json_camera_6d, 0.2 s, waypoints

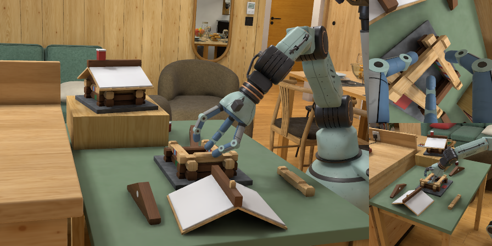R 59 54 1136, -63 77 5, -59 -52 62, 48, tips 0 -31 147, 29 17 147, -27 16 147. Base. Camera 426, 6 -97 -25
{"arm": {"position": [0.059, 0.054, 1.136], "rotation": [-0.505, -0.358, -0.785, -0.589, -0.522, 0.617], "gripper": 0.048, "thumb": [0.000, -0.031, 0.147], "index": [0.029, 0.017, 0.147], "middle": [-0.027, 0.016, 0.147]}, "base": [0.000, 0.000, 0.000]}

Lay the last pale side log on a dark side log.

{"arm": {"position": [0.084, 0.043, 1.134], "rotation": [-0.383, -0.338, -0.860, -0.700, -0.501, 0.509], "gripper": 0.047, "thumb": [0.000, -0.032, 0.147], "index": [0.027, 0.016, 0.147], "middle": [-0.028, 0.017, 0.147]}, "base": [0.000, 0.000, 0.000]}
